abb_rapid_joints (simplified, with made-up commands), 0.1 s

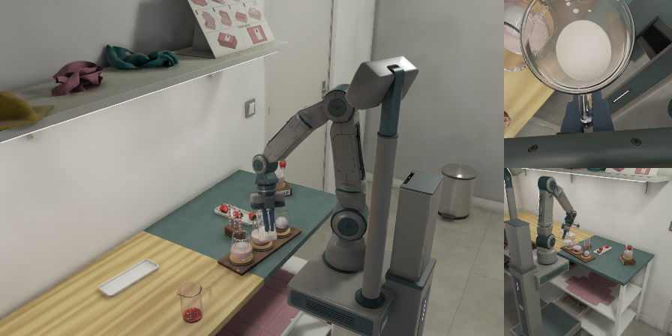R joints -16 2 -10 138 18 52 -140, 317 82 162, -21 22 -95, -73 -68 0, 8. Torso joints 529. Base. Camera -399 1248 1015, 51 -76 -42, -84 -55 -2
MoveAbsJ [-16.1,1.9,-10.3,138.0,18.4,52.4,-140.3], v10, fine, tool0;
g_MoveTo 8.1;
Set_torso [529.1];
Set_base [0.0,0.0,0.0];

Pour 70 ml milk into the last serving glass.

MoveAbsJ [-14.5,-2.9,-11.5,135.7,16.0,58.8,-136.4], v200, fine, tool0;
g_MoveTo 0.0;
